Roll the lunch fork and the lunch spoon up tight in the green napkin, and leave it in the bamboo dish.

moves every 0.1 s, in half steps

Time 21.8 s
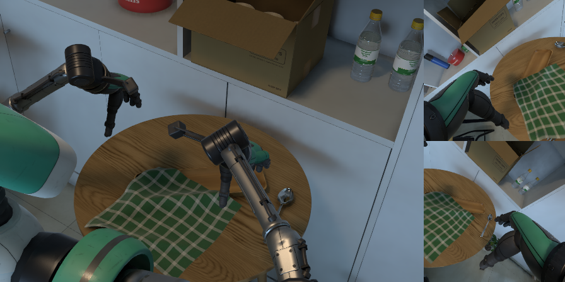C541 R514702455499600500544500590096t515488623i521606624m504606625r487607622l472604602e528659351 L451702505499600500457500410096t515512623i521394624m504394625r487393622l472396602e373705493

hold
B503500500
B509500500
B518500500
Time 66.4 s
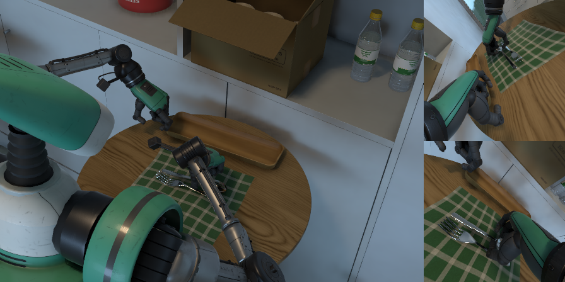C541 R496764518500600501540499592011t517529606i517566608m507544574r490541565l479539560e524734419 L462755558501600499411501545029t516483607i516423608m507456574r490459566l479461560e381696518

R501454499499498499500t500498500i500501500
R504462501499484499500 L506500497
R510474504500470500500t500497500i500502500 L512500492e508494500
R523482508500456500500t500497500i500503500 L518500489e511494500
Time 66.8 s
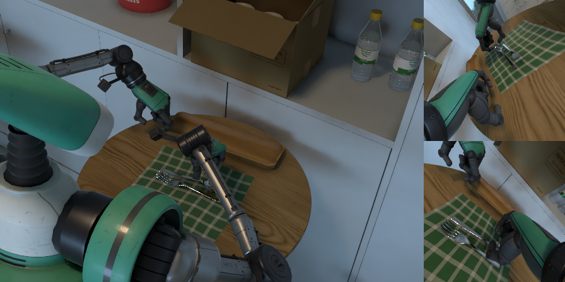C541 R497757518501600501533499595013t518527606i517566608m507544574r490540566l479539560e527731420 L463755558501600499411501545029t516483607i516423608m507456574r490459566l479461560e381696518

R533484509500448500500 L521500489e511496500
R537488513500444500500t499497500i499504500 L521502489
R537492513501444501500 L521500489
R537494513501444501500t499496500i499504500 L521500489
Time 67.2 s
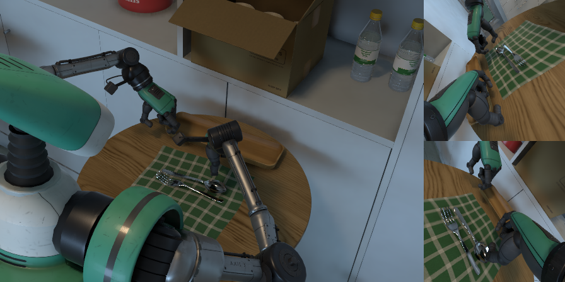C541 R505754521501600500489500599020t517523606i517571608m507544574r490540566l479539560e532725417 L468755555501600499411501545029t516483607i516423608m507456574r490459566l479461560e384695518

R539496511500444500500i500502500 L522500488
R540498512500444500500t500495500i500504500 L522500488
R539500514501444501500t500498500i500502500 L522500488
R537502513501444501500t499497500i499503499 L521500489
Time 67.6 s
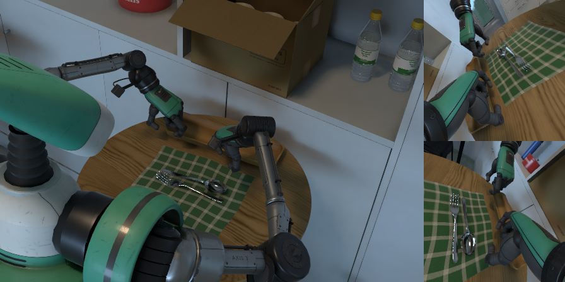C541 R512754523500600500454500589026t517519606i517575608m507544574r490540566l479539560e533721422 L472755553501600499411501545029t516483607i516423608m507456574r490459566l479461560e387696517

R537502513501444499500 L521500489
R537504513501444499500i500502500 L521502489
R536508511500444500500t500499500 L519502488
R527512509500454500500 L517500491
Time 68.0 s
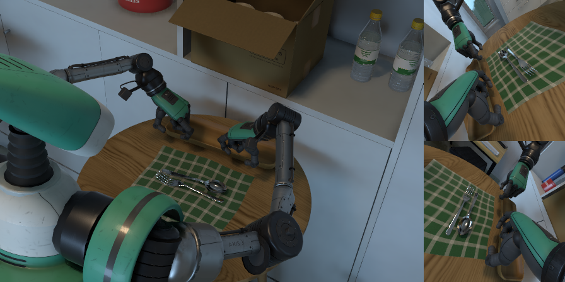C541 R521755526499600500419499559029t516517607i516577608m507544574r490540566l479539560e530716433 L477756550501600500411501545029t516483607i516423608m507456574r490459566l479461560e391696516

R517512505501466499500 L512500492
R509508502500482497500
R503502500500494497500
hold
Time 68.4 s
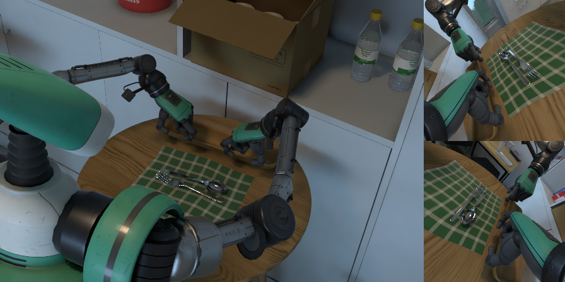C541 R523757527499600500411499545029t516517607i516577608m507544574r490540566l479539560e528714439 L479756550501600499411501545029t516483607i516423608m507456574r490459566l479461560e392696516

L500498500
hold
Lt501502504i499497506m499500505r500501501
Lt503509512i500488514m499497521r500503512l500501504
R500498500 Lt500518516i502478516m498476542r499492537l500499526
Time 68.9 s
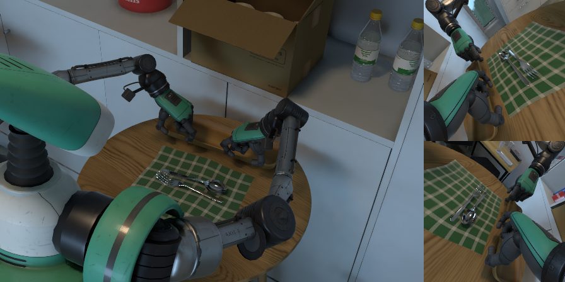C541 R523757527500600501411500545029t516517607i516577608m507544574r490540566l479539560e528714438 L479756550501600499411501545035t518487612i516417616m506457583r490461570l479462561e392696516

Lt496523511i504477508m498445543r495456553l497476545
Lt498518504i505487501m499449526r498432538l493440537
Lt500510500m500464507r499445514l493441515
Lt500504499m500484500r501479500l497465497
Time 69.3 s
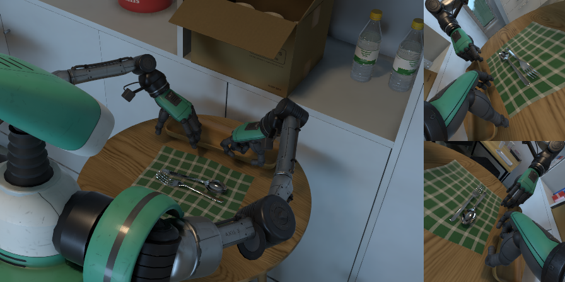C541 R524757527500600501411500545029t516517607i516577608m507544574r490540566l479539560e528714439 L479756550501600499411501545096t516511623i521395624m504401626r487400623l473410608e392696516

Lr500493499l500489495
Ll500494497
Rt500499501i500501502m500500501
Rt501496507i500506509m499500510r500499504
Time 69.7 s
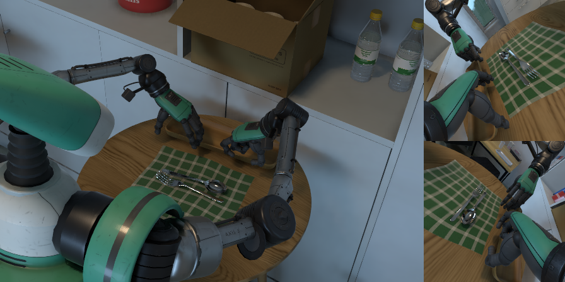C541 R524757527500600501411500545029t516517607i516578608m507544574r490540566l479539560e528714439 L479756550501600499411501545096t515512623i521395624m504394626r487394622l472397603e392696516

Rt504488515i501516516m498508530r500499521l502496510
Rt499479515i503520514m498536546r498522548l499506535
Rt497478508i505519505m498558537r496554550l495538547
Rt498485501i504509500m500550517r498564529l490564529
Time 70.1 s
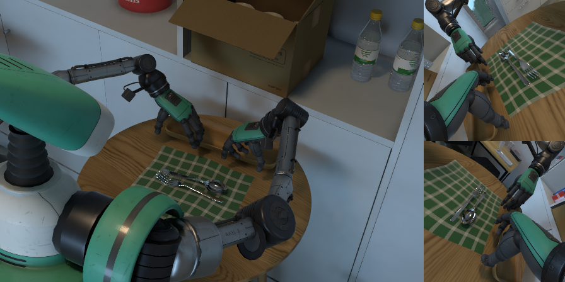C541 R524757527500600501411500545079t516495624i519601625m504578623r488562616l478547598e528714439 L479756550501600499411501545096t515512623i521395624m504394626r487394622l472396602e392696516

Rt499493499i502505499r500538506l493555505
Rm500510500r501517498l499526495
Rt500498500m500504500r500508499l501508497
Rt500499500l501504498
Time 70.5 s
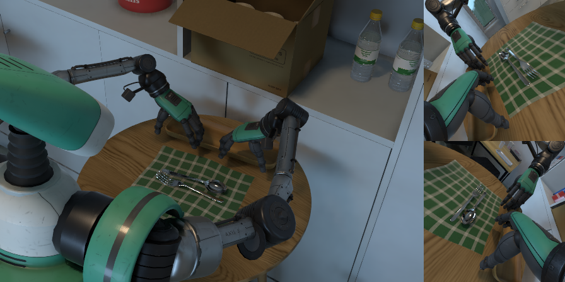C541 R524757527500600501411500545096t515488623i521606624m504606626r488605622l472601604e528714439 L479756550501600499411501545096t515512623i521395624m504394626r487394622l472396602e392696516

hold
hold
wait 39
R499506499t500503501i500493501m500497500r500496500l500498501 L499506499t500494502i500506502m500503500r500503500l500502501
R497514497t500507501i500490501m500492500r500492500l500494503 L497514497t500491502i500509502m500508500r500507500l500505503
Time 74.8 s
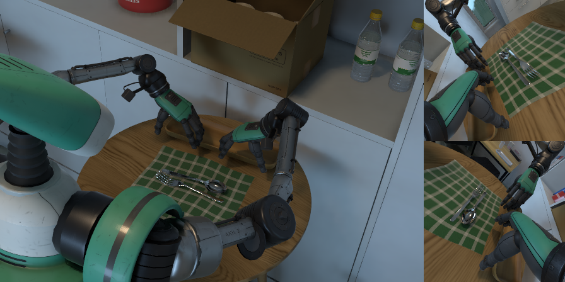C541 R523757527500600501411500545096t515488623i521604625m504606625r487606622l472603603e528714438 L479756550501600500411501545096t515511623i521396624m504394626r487395622l472397603e392696516

R496518499t500511501m500488500r500489500l500491505 L496518499t500491501i500508501m500511500r500511500l500508504
R496518499t500512500i500493500m500488500r500489500l500495502 L497516500t500492500i500507500m500511500r500511500
R496516499t500512500i500490500m500488500r500489500l500496502 L497516500t500490500i500509500m500511500r500511500l500508503
R497516497t500512500i500487500m500488500r500489500l500494502 L497516497t500488500i500511500m500512500r500511500l500507503
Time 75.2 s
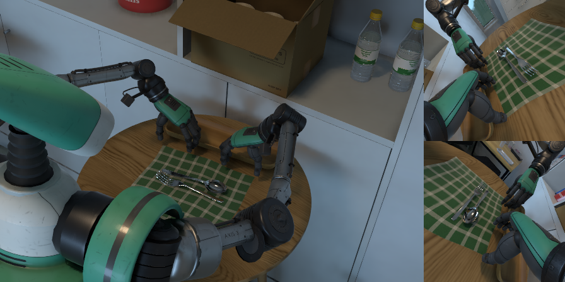C541 R523761527500600500411500545077t515501624i521594625m504592625r487593622l472594607e527716438 L478760549501600499411501545079t515500624i521406626m504407626r487407622l472404607e391698516

R497516497t500513500i500487500m500488500r500489500l500490502 L496516499t500487500i500510500m500512500r500511500l500510502
R497518497t500504500i500498500m499500500r500493500 L496518499t500489500i500510500m500510500r500510500l501508501
R497522500t500510499i500496500m500499499r500494500l500493500 L497522500t500497500i500504500m500505500r500505500
R500524500t500502500i500496500m500496500l500498500 L500524500t500498500i500504500m500503500r500503500l500504500e506506497
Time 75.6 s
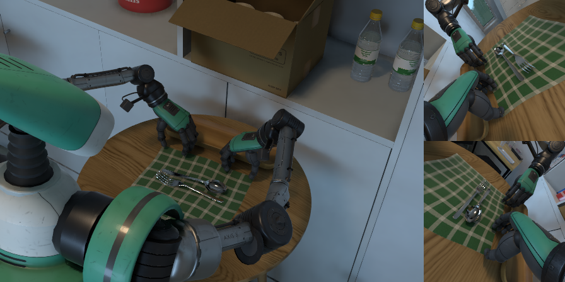C541 R522765526500600501411500545054t515514624i521582625m504583625r487580622l472583609e526717438 L477764549501600500411501545049t515485625i521420626m504421626r487421622l473416609e391701515

R500516500t500502500m500495500l500497500 L500516500t500499500l500504500e506502497
Ri500499500m500501500r500498500l500497500 Lt500490499i500506499m500503499r500504500l500507500e501500499
Rt500510499i500495500m500499500r500496500l500495500 L500504500t501481497i500510499m500506499r500506500l500507500
Rt501518497i500491499m500496499 Lt501481496i500510498m500507498r500507500l500507500
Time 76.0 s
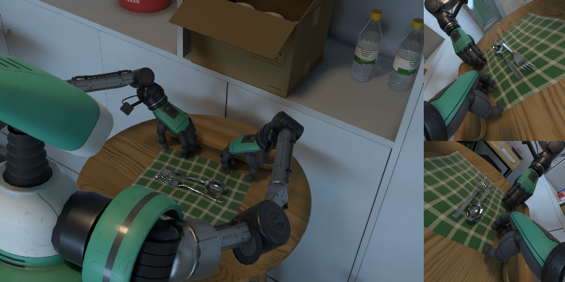C541 R522767526500600501411500545047t515517624i521578625m504580625r487578622l472579609e526717438 L477766549501600500411501545041t515481624i521425625m504424625r487424622l473422609e392701515

Rt502520496i500491498 Lt501491498i500506499m500506499r500507500l500506500
Rt501510498i500493499m500495499r500496500l500496500 Lt499510502i500497501m500499501r500503500l500502500
R501506499t500499501i500495500m500497500r500495500l500495500 L499504501t499517503i500491501m500493501r500493500l500492500
R500500500500500500500t499482503i500505501m500502501r500504500l500504500 L500500500i500489501m500493501
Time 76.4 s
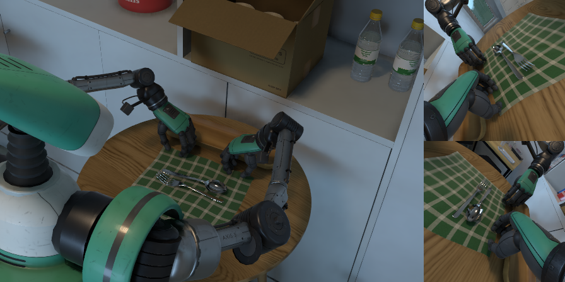C541 R522767526500600501411499545024t516535621i521572624m504575624r487573622l472574609e526718438 L477766549501600499411501545029t515473623i521429625m504428625r487430622l472428609e392701515

Rt499482503i500507501 Lt500511502i500490501m500494501
Ri500507501 Lt500511501i500494500
Rt499490501i500505500 Lt500510501i500498500m500499500
Rt499490501 Lt499510501i500503500
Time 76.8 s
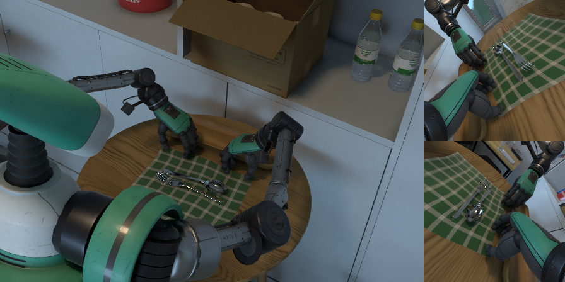C541 R522767526500600501411499545041t515522624i521579626m504577625r487578622l472579609e526718438 L478766549501600500411501545045t515480624i521418626m504422625r487423622l472420609e392701515

Rt499489501i500501500 Lt499510501i500504500
Ri500498500 Lt499510500
R503504500t500498500i500496500m500499500r500499500l500499500 L499506501
R503510500t500507500m500498500r500496500l500496500 L497510503t500509500
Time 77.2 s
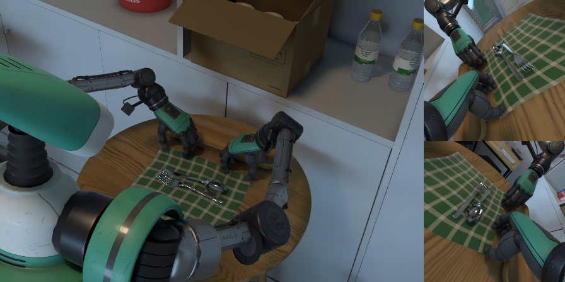C541 R522767526500600501411499545045t515518624i521578625m504577625r487578622l472579609e526718438 L478766549501600500411501545046t515483624i521422626m504422625r487423622l472420609e393701515

R503512500t501515498i500494499m500496499 L497512503t500509500
Rt501520496i500492499m500495499r500496499l500496500
R497510503t502520495i500490498m500494499r500496499l500497500 L499510501t500499501i500505500m500505500r500505500l500505500
R494510503t501515496i500490498m500494499r500495500l500496500 L501510501t500497501i500505500
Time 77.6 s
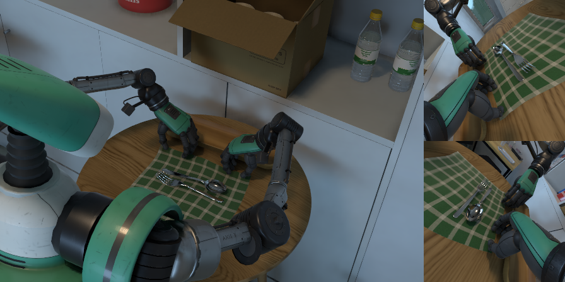C541 R522767526500600501411499545024t516534621i521573625m504572624r487573622l472575609e525718438 L478766549501600500411501545046t515484624i521423625m504423625r487423622l472420609e393701515

R494510503t501509498i500490499m500494500r500495500l500495500 L504512498t500491500i500509500m500509500r500506500l500508500
R494508503i500492499m500495500r500496500l500495500 L507512495t500490500i500506500m500505500r500506500l500505500
R506502500500500500500t500504499i500493499m500495500r500496500l500495500 L500502503i500506500m500505500r500506500l500505500
Rt500504499i500493499m500496500r500495500l501496500 Lt500495500m500503500l500504500
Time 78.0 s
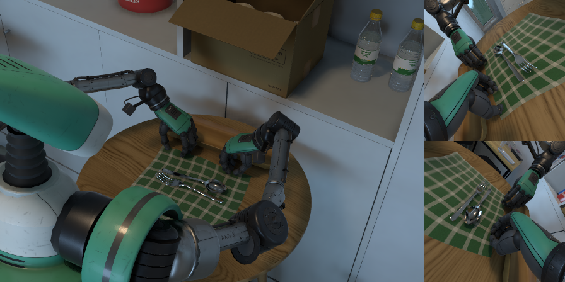C541 R520767527499600502410498545003t517546619i521563623m504564624r487567621l472568609e525718439 L478766549500600500411500545031t515477625i521431626m504432625r487432622l472429609e393701515

Rt500504499m500496499l501496500 L500502503i500502499m500500501
Rt500503499i500494499r500496500l500497500 Lt500496499i500505499m500501500r500506500l500506500
Rt500503500i500494499m500497500r500497500l500497500
Rt500498502i500498500m500499501r500497500 L501502499500500500500t501488497i500507499m500504499l500504500
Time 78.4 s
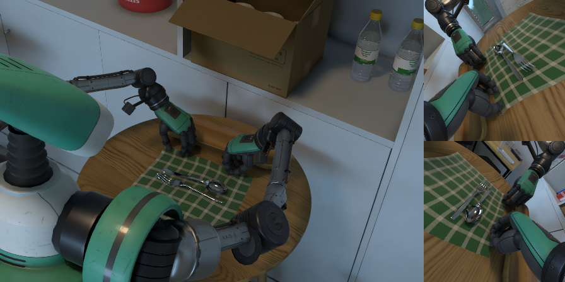C541 R521767527499600502411498545000t517549618i521559623m504560623r488561622l472564609e525718438 L478766549501600500411501545023t515472624i521436625m504433625r487438622l472435609e393701515

Rt499496502m500500501l500498500 Lt501488497i500506499m500504499
R501508499t499492503i500501501m500502501r500501500l500501500 L500506500t500495498i500502499m500502499r500498500l500498500
R501512499t499486504i500503501m500504501r500504500l500503500 L500510500t499506502i500495501m500499500r500494500l500495500
Rt499484504i500505502m500505501r500504500l500504500 Lt499511503i500492501m500497501r500493500l500494500
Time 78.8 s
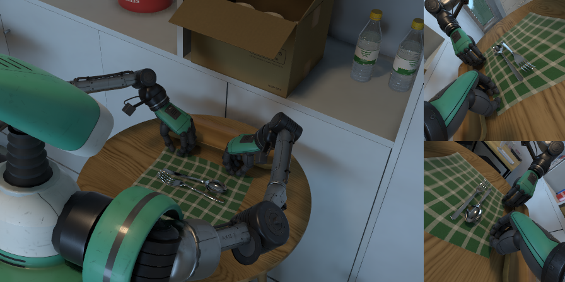C541 R521767527499600502411498545004t516541622i521559624m504560624r488562621l472564609e525718438 L478767549501600500411501545012t516465622i521440624m504435624r487437622l472434609e394701515

R500512500t499493503i500502502m500499501r500498500l500498500 L500510500t499504502i500499501m500502501r500502500l500502500
R494512503i500500501 L507510495t499501502m500503501
R490514505t500498502i500499501m500497501r500495500l500494500 L512512492t499500502m500504501r500506499l500505500
R487514505t500501501i500497500m500496500r500495500l500494500 L517512491t500498501i500502501m500504501r500506499l500506500
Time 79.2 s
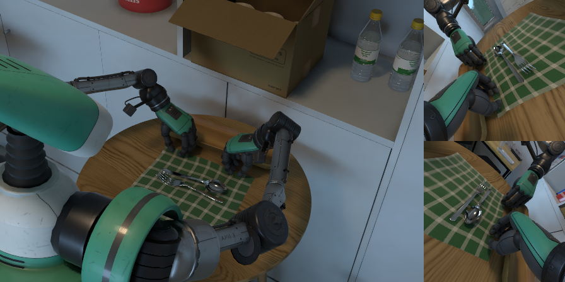C541 R520767527500600502411499545009t515535624i521560625m504559625r487560622l472561610e525718439 L479766548501600500411501545017t515470625i521439625m504438625r487439622l472436609e394701514

R487514505i500496500m500495500r500495500l500494500 L517514491t500493500i500503501m500505500r500506500l500506500
Rt501505500i500496500m500495500r500495500l500494500 L511512494t501491499i500504500m500506500l500506500
R497514503t501506499i500496500m500495500r500495500l501494500 Lt501490499i500506500m500506500r500505500l500506500
R499512501t501507499i500496500m500495500r500495500l501494500 Lt501490499i500506500m500506500r500506500l500506500
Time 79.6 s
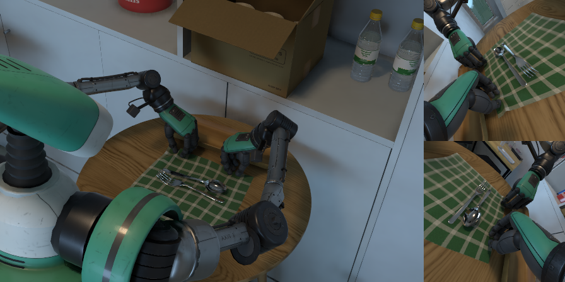C541 R519766528500600502411499545003t514536625i521555625m504553625r487553622l472553610e525718439 L481766547500600500411500545008t514467625i521443626m504444626r487445622l472444610e395701514

Ri500496500m500495500r500495500 L501510499i500506500m500506500r500506500l500506500
Rt501505500i500496500m500495500r500495500 Lt501491499i500507499m500506499r500506500l500505500
Rt501505500i500496500 Lt501491499i500506498m500506499
Rt501506500i500495499 Li500504499m500502499
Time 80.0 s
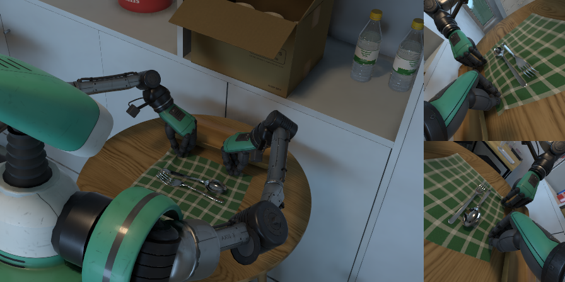C541 R518766528500600502411499545000t514540625i521551626m504548626r487547622l473549610e525718439 L481766547500600500411500545000t514462626i521450626m504450626r487452622l472450610e395701514

R499512501t501507500 Lt502486495i499507498m501504498
Rt501506498m500498499 Lt503477491i499511496m501507497
Rt502515494i499492497m500495498 Lt504472488i498514494m501509496
Rt503525490i498486494m501493496
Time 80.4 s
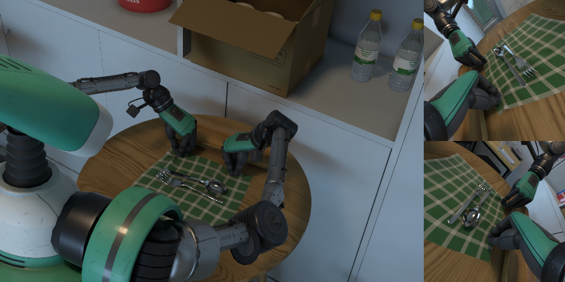C541 R518766528500600502411499545000t514541625i521550625m504547625r487547622l473549610e525718439 L481766547501600500411501545000t514460625i521450625m504450626r487453622l472451610e395701514

Rt503528489i498485493
Rm501495497 Li502515494
hold
hold
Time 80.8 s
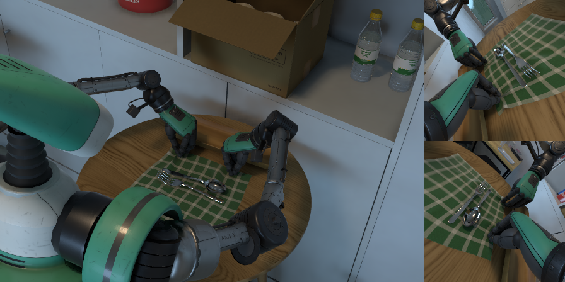C541 R518767528500600502411499545000t514545625i522550626m504546625r487547622l473549610e525718439 L481766547501600500411501545000t515460625i523450626m504451626r487453622l472451610e395701514

hold
hold
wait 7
R499494501
R499486501t503523490r500501500
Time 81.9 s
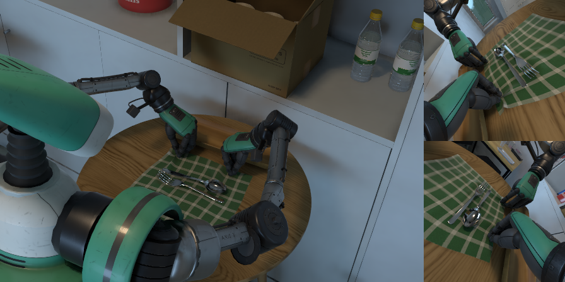C541 R518766528499600501411499545000t514546624i523551626m504547625r487547622l473549610e525718439 L481766547501600500411501545000t515459625i525451625m504451626r487453622l472451610e395701514

R500486500t502514494i498490496m500499498r500504500l499503500
R503494497499500501500t501505498i498495498m500501499
R504500496t500492500i499504499m500509500r500510501l499508500
R503500497497500500500t500496500i499500499m500504500r500503500l500503500
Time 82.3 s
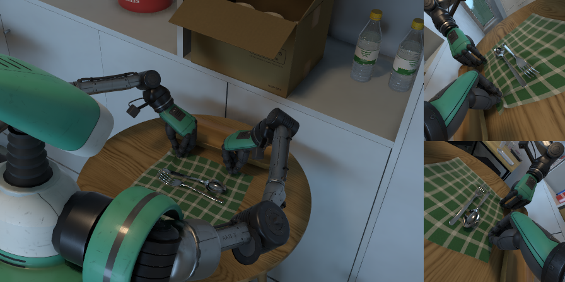C541 R518764527499600501411499545000t515544624i522553626m504550625r487552622l472553610e525718438 L481766547501600500411501545000t515459625i525451625m504451626r487453622l472451610e395701514

R504500496t500492500i500505500m500508501r500506500l500505500
Rt501489500i499510500m500510500r500508499l500507500
R501502499t500485500i499515500m500512500r500510499l500511500
R500504500t500483500i499517500m500513500r500512500l499516500
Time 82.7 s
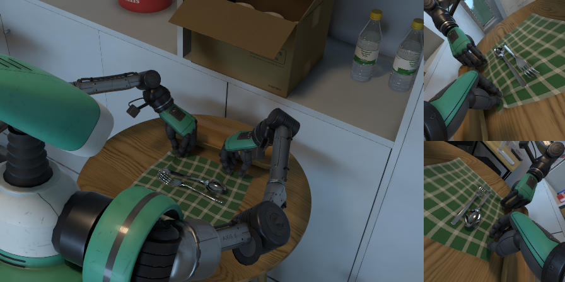C541 R519764526499600500411499545021t515529624i521566625m504564625r487563621l472565610e526718438 L481766547501600500411501545000t515459625i525451625m504451626r487453622l472451610e395701514

R501512501t500485500i500515500m500515500r500515500l500514500
R501522501i500509500l501512500
R500518500r500508500
hold
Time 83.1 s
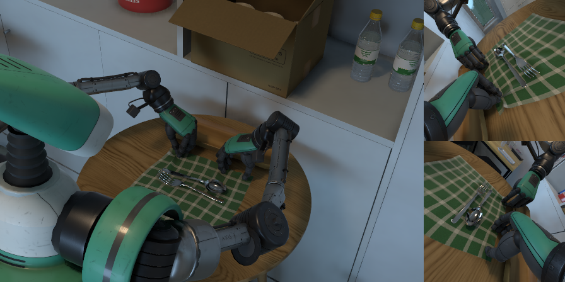C541 R519767526499600500411499545045t515517624i521577625m504577625r487577621l472579610e525718438 L481766547501600500411501545000t515459625i525451625m504451626r487453622l472451610e395701514

Rt500498500
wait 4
Rt501498501
hold
hold
R503510500497502500500t501497500
R503512500499502499500
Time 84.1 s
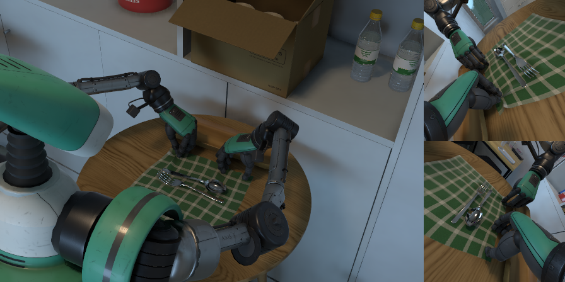C541 R519767526500600500411500545045t515517625i521577625m504577625r487578621l472579610e525718438 L481766547501600500411501545000t515459625i525451625m504451626r487453622l472451610e395701514

R501512499499500499500
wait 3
Rm500501501
hold
Ri501500500
hold
hold
Rm500502501
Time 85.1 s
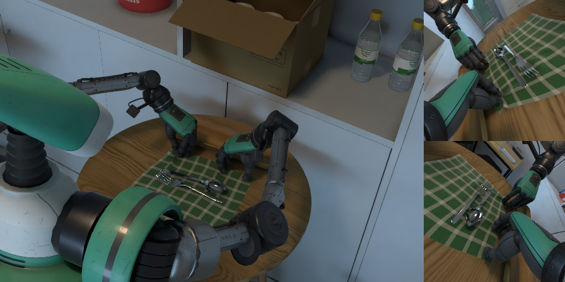C541 R519767526500600500411501545046t515516624i521577625m504577625r487578621l472579610e525718438 L481766547501600500411501545000t515459625i525451625m504451626r487453622l472451610e395701514

R503512500
Ri500501500
R500512500t500504500i500495500m500496500r500495500l500497499
R497512503499500501500t500505500
R494512503t500510500i500491500m500491500r500491500l500493500
R492512503t500512500i500495500m500496500r500495500
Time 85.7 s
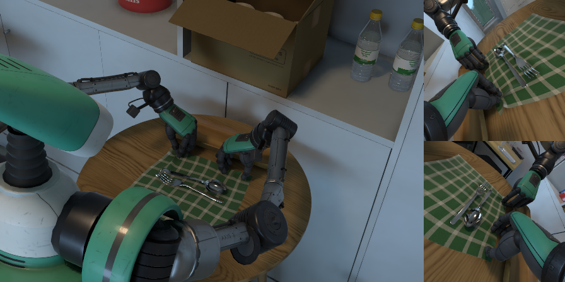C541 R518767527500600499411501545036t515519625i521570625m504571625r487570622l472573609e525718439 L481766547501600500411501545000t515459625i525451625m504451626r487453622l472451610e395701514

R490512505t500512500i500492500m500492500r500492500l500491500
R489512506t500512500i500495500m500493500r500495500l500495500
R489512506t500506499i500495500m500495500r500495500l500495500
R489512506t501507499i500495500m500495500r500495500l500495500
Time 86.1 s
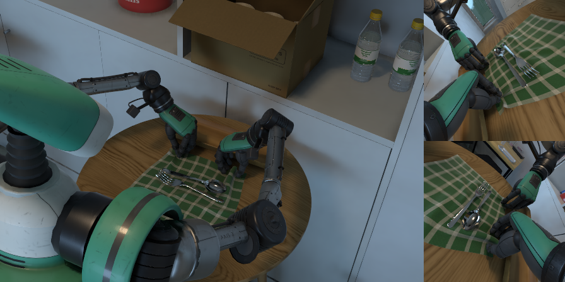C541 R516767528501600499411501545023t514526625i521564625m504563625r487564622l472566609e524718439 L481766547501600500411501545000t515459625i525451625m504451626r487453622l472451610e395701514

R490512505t501507499i500495500m500495500r500495500l500495500
R494510503i500495500m500495500r500495500l500494500
Rt500506500i500495500m500495500r500495500l500494500
Rt500506500i500495500m500495500r500495500l501494500
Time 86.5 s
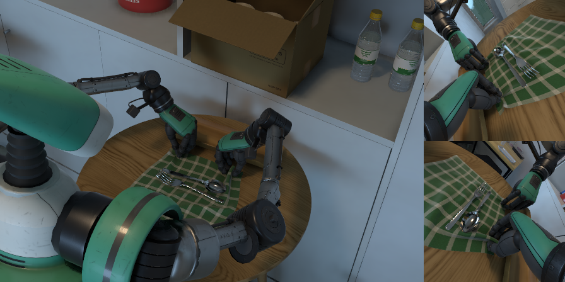C541 R515767528501600499411501545014t515529625i521558625m504558625r487558622l472559609e524718440 L481766547501600500411501545000t515459625i525451625m504451626r487453622l472451610e395701514

Rt500507500i500495500m500495500r500495500l501494500
R499512501t500508499i500495500m500495500r500495500l500494500
Rt500509499i500494500m500495500r500495500l500494500
Rt500510499i500494499m500495500r500495500l500495500
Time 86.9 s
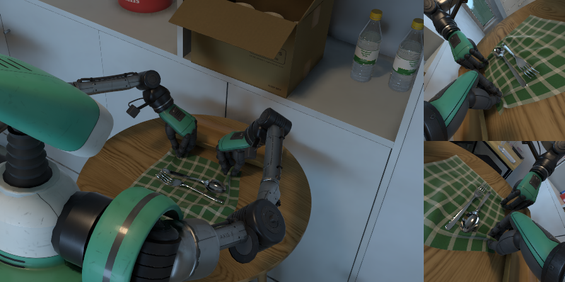C541 R515766528501600499411501545002t514534625i522551626m504550625r487551622l472551610e524718440 L481766547501600500411501545000t515459625i525451625m504451626r487453622l472451610e395701514

Rm500495500r500495500
Rt501509499
Rt501510498i499495499m500498499
Rt502519494i498491497m500496498
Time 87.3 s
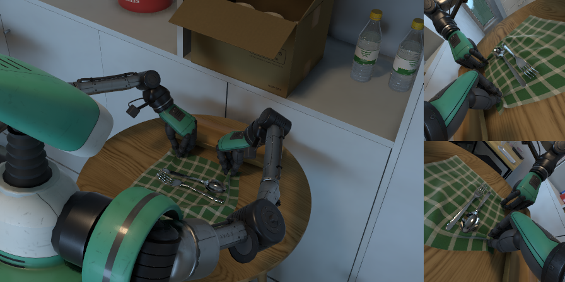C541 R515766528500600499411501545000t514535626i522549625m504548626r487547622l472549610e524718440 L481766547501600500411501545000t515459625i525451625m504451626r487453622l472451610e395701514

Rt503527489i498486494m500493496
Rt504529488i498485494
Rm501493496
hold
